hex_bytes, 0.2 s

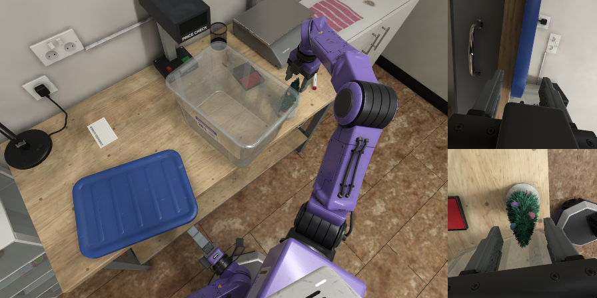R 262 722 624, 0 100 0, 64 0 -77, 60. L -99 892 128, -71 0 71, 0 -100 0, 54. Camera 905, 0 90 44, 100 0 0

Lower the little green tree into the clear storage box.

7FD7FC8D48037FD7FC6CF7FF8008008008008006CF
